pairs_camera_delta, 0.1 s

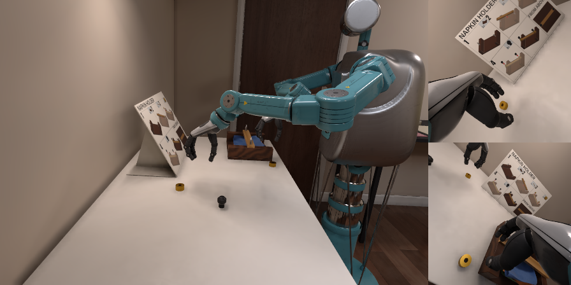R 233 -19 1152, -4 95 32, -99 -7 10, 47, tips 15 16 124, 24 77 125, 6 78 125. L -41 48 917, -3 95 30, 96 12 -26, 47, tips 15 -16 124, 24 -77 125, 6 -79 125. Base. Camera 436, 4 -95 -30

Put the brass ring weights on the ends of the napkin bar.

R: position x=+14 y=+29 z=-6 rotation rx=-0.4 ry=-2.9 rz=-1.0 grip=-10 thumb thumb_x=+1 thumb_y=+11 thumb_z=-1 index index_x=-1 index_y=-7 index_z=-1 middle middle_x=+0 middle_y=-7 middle_z=-1 | L: position x=-39 y=+23 z=-9 rotation rx=-0.2 ry=-0.2 rz=+0.4 grip=-6 thumb thumb_x=+0 thumb_y=-1 thumb_z=+0 index index_x=+0 index_y=+1 index_z=+0 middle middle_x=+0 middle_y=+2 middle_z=+0 | base forward=+0 left=+0 turn_left=+0.0
